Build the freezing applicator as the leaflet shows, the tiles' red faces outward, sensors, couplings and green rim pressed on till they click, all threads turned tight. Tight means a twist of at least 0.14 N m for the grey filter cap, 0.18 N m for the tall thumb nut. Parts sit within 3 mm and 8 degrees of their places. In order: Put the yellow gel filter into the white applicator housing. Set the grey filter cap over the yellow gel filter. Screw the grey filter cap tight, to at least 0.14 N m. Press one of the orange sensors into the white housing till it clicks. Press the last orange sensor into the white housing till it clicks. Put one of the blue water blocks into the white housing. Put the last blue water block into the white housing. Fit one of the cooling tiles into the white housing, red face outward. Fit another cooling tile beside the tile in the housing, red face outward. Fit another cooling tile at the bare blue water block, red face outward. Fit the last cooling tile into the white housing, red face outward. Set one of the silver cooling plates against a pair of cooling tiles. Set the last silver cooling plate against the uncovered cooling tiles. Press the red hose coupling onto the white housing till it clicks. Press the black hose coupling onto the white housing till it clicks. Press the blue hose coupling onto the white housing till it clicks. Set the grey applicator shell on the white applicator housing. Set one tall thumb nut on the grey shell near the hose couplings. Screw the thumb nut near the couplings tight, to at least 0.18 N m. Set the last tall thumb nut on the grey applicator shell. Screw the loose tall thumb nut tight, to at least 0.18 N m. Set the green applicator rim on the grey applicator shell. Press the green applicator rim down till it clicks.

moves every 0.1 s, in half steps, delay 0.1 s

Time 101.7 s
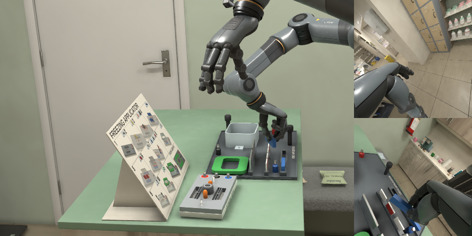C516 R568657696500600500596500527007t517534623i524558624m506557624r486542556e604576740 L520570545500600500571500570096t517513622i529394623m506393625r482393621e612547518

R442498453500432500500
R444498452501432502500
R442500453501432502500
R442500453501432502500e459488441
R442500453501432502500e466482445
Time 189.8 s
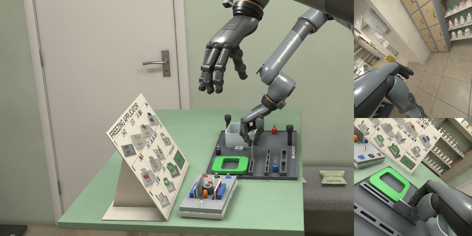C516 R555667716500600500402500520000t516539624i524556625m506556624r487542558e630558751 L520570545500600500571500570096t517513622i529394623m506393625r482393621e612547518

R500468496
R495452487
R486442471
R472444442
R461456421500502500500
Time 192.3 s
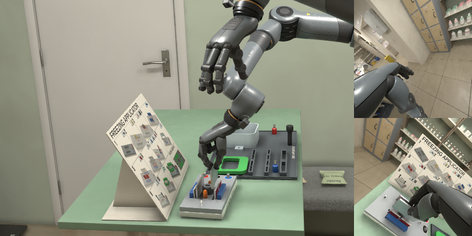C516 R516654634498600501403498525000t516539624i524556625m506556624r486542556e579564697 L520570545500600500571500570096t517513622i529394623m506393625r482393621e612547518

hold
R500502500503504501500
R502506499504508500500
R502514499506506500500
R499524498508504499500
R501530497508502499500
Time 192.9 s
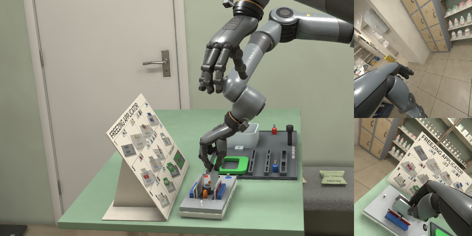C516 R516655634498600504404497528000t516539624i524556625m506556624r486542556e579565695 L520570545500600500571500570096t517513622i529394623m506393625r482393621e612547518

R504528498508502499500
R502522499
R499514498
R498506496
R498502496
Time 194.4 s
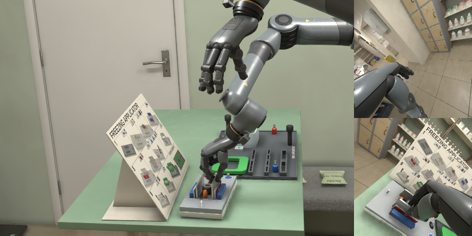C516 R517663634498600503404497529000t516539624i524556625m506556624r486542556e578570693 L520570545500600500571500570096t517513622i529394623m506393625r482393621e612547518

R501510502
hold
hold
hold
Rt501507498i500496499m500497499
Rt499500500i500499500m500499500
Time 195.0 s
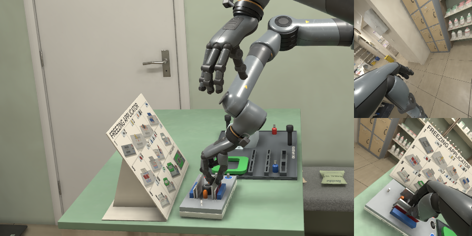C516 R517665634498600503404497529000t516539624i524556625m506556624r486542556e578571692 L520570545500600500571500570096t517513622i529394623m506393625r482393621e612547518

Rt500499500i500501500m500501500
Rt500499500i500501500m500502500
Rt500499500i500502500m500503500
Rt500498500i500503500m500503500
Rt501491499i501508499m500508499r500499504
Rt501487500i501512500m500512500r500498506
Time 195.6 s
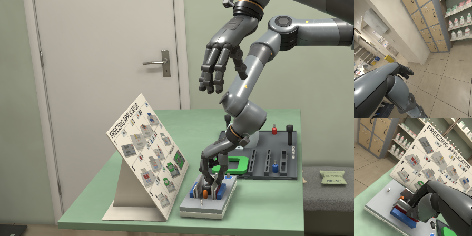C516 R517665634498600503404497529006t516536624i525558625m506560625r486542556e578571692 L520570545500600500571500570096t517513622i529394623m506393625r482393621e612547518

Rt501489500i501510500m500509500r500498508
Rt500494500
Rr500500504
hold
hold
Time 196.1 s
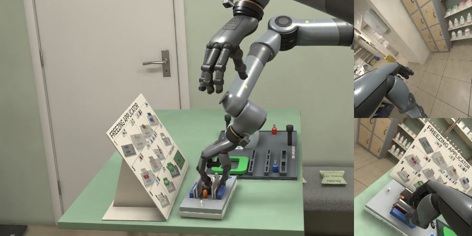C516 R517665634498600503404497529030t517524624i526570625m506570624r487540565e578571692 L520570545500600500571500570096t517513622i529394623m506393625r482393621e612547518

Rr500500501
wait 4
R502490499
R500476500
R505468511500502500500
R515468533500508500500
R528476558498512501500
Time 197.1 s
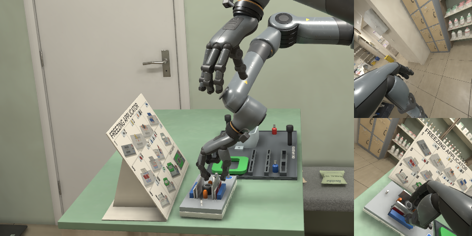C516 R517661635497600503404497529030t517524624i526570625m506570624r487540567e578568694 L520570545500600500571500570096t517513622i529394623m506393625r482393621e612547518

R538484582498516501500
R546494596499520498500
R548498601499522498500
R548500601499522498500e534476566
R548500601499522498500e538474562
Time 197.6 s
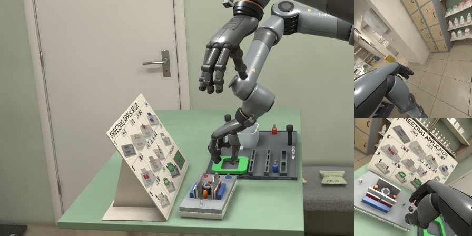C516 R527657656497600502410497544030t517524624i526570625m506570624r487540567e584561711 L520570545500600500571500570096t517513622i529394623m506393625r482393621e612547518

R547500600500522500500e544478564
R548500601502522499500
R547500600501520497500
R548500601499520498500
R545500600500522500500
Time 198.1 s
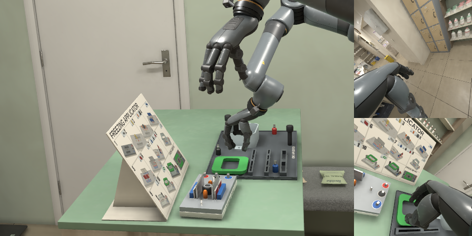C516 R540657683498600502421497561030t517524624i526570625m506570624r487540567e596556728 L520570545500600500571500570096t517513622i529394623m506393625r482393621e612547518

R547500600500522500500
R547500600499520498500
R547500600499520498500
R547500600502522499500
R547500600502522499500
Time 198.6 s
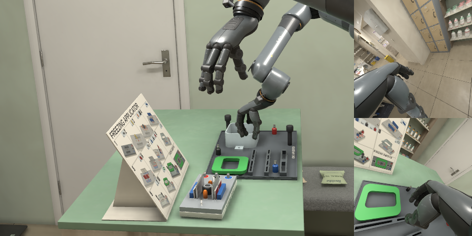C516 R553657710499600501434499575030t517524624i526570625m506570624r487540567e616555744 L520570545500600500571500570096t517513622i529394623m506393625r482393621e612547518

R548500601499522498500
R547500600499520498500
R549500599500520500500
R547500600500522500500
R547500600500522500500
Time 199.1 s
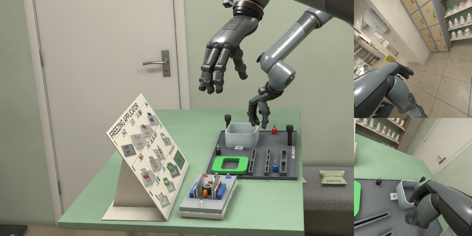C516 R565657737499600500450499587030t517524624i526570625m506570624r487540567e640556752 L520570545500600500571500570096t517513622i529394623m506393625r482393621e612547518

R547500600500520500500
R546504598500520500500
R546508596500520500500
R541516589500518500500
R535524574500516500500
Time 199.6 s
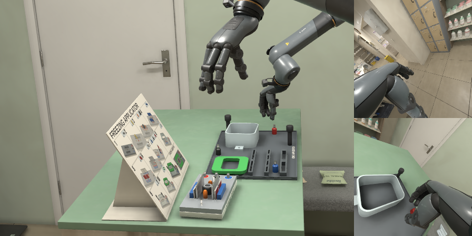C516 R578658764499600500468500595030t517524624i526570625m506570624r487540567e657558753 L520570545500600500571500570096t517513622i529394623m506393625r482393621e612547518

R526532552501512497500
R513534527502506499500
R505528511
R502514504500502500500
R500504500
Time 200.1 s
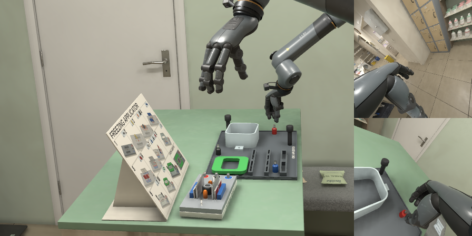C516 R584666776500600500476500597030t517524624i526570625m506570624r487540567e656558753 L520570545500600500571500570096t517513622i529394623m506393625r482393621e612547518

hold
hold
hold
hold
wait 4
R500516500
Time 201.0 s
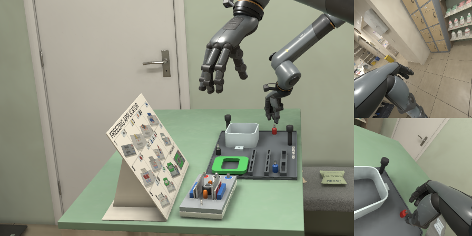C516 R584667776500600500477500597030t517524624i526570625m506570624r487540567e655558753 L520570545500600500571500570096t517513622i529394623m506393625r482393621e612547518

R500530500
R500536500
R500534500
R499528498
R500520500
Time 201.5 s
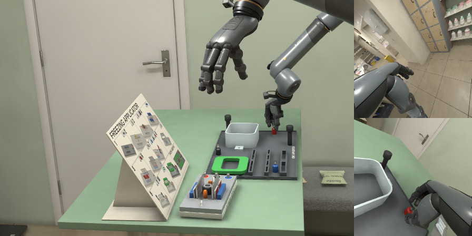C516 R584674776500600500477500597030t517524624i526570625m506570624r487540567e648559754 L520570545500600500571500570096t517513622i529394623m506393625r482393621e612547518

R502512499
hold
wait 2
R500498500t500506500i499494500m500495500
hold
Ri499494500m500495500
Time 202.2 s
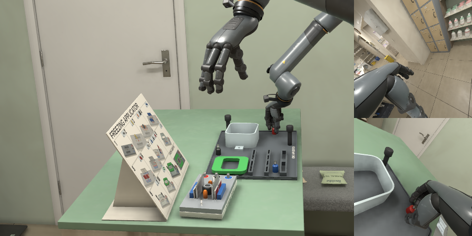C516 R584677776500600500477500597028t517525624i526569625m506569625r487540567e645560754 L520570545500600500571500570096t517513622i529394623m506393625r482393621e612547518

Rt500505500i499494500m500495500
Rt500505500i499494500m500495500
Rt500505500i499493500m500495500
Rt500500499i499493500m500497500
Rt500506498i500496499m500498499r500500499
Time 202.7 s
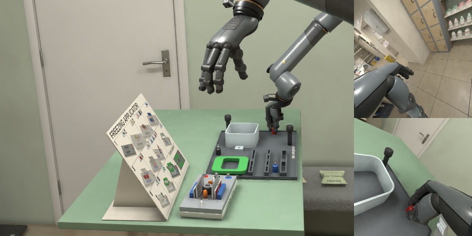C516 R584676776500600500477500597013t517532624i525560625m506562625r487540567e645560754 L520570545500600500571500570096t517513622i529394623m506393625r482393621e612547518

Rt501513496i500495497m500496498r500500497
Rt502517495i500495497m500495497
Rt502512497i500496498m500496498r500500497
Ri500495498m500495498r500500497
Ri500494498r500500497
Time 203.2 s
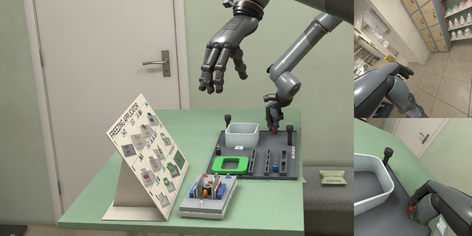C516 R584676776500600500477500597010t516533623i525559625m506561624r487540564e645560754 L520570545500600500571500570096t517513622i529394623m506393625r482393621e612547518

Rt502511497r500500497
Rr500500497
Rt502512497
Rt501512496m500494497r500501498
Ri499493497r500501498
